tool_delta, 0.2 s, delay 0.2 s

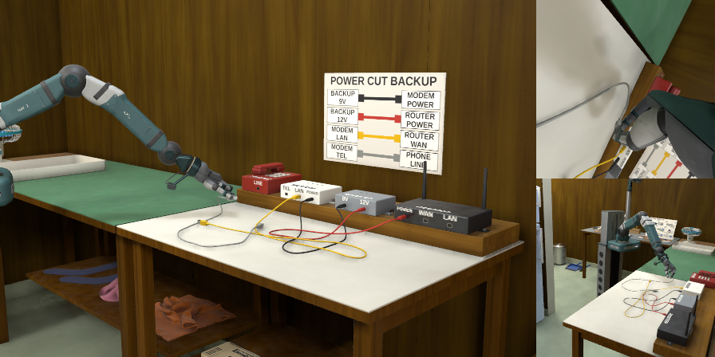R -119 386 1894, 75 46 -48, 39 27 88, 0, tips 18 36 124, 16 57 126, 7 45 63. Base. Camera 453, 0 17 99, 100 1 0

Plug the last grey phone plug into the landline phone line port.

R517488518501520545501t499514495i503484494m500500501 B500500500
